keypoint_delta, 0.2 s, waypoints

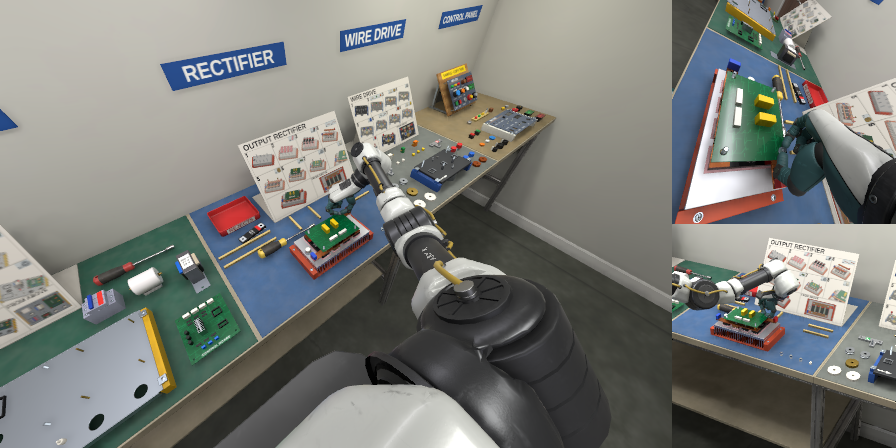R 8 617 597, -9 100 -2, -98 -9 -19, 1, tips 18 34 106, 19 57 108, 7 44 69, -10 41 61, -22 40 55. Base. Head -39 48. Camera 698, 0 75 67, 100 0 0

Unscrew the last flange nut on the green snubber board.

R500500500505501501496500500t500498500i500502500m500500501r500500500l500499500 B500500500
